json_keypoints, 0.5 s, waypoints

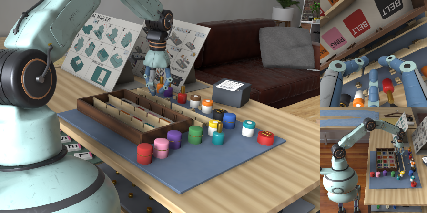R 210 -585 75, 0 -1 -100, 53 -85 1, 23, tips 0 -19 146, 17 10 147, -17 10 146. Base. Camera -789 271 518, 70 -62 -36, -64 -76 6
{"arm": {"points": [210.6, -583.8, 195.5, 198.8, -567.0, 75.3, 221.5, -603.0, 75.6], "thumb": [0.0, -19.1, 146.4], "index": [16.6, 9.9, 146.5], "middle": [-16.7, 9.9, 146.4]}, "base": [0.0, 0.0, 0.000]}

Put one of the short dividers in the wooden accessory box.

{"arm": {"points": [200.4, -621.0, 181.8, 199.3, -600.5, 61.7, 201.4, -643.2, 62.0], "thumb": [0.0, -19.2, 146.4], "index": [16.6, 9.8, 146.5], "middle": [-16.6, 9.8, 146.4]}, "base": [0.1, 0.1, 0.000]}
